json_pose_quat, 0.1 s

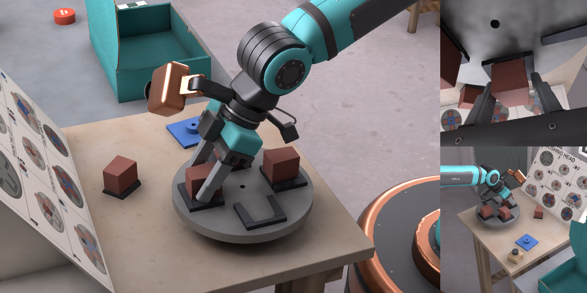R 701 -132 75, 48 -14 -86, 27 96 -1, 49. Camera 1159 538 725, -48 -65 -58, -81 59 1
{"arm": {"position": [0.701, -0.132, 0.075], "rotation": [0.259, 0.132, 0.956, -0.039], "gripper": 0.049}}

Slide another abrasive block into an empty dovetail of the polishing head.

{"arm": {"position": [0.701, -0.133, 0.074], "gripper": 0.054}}
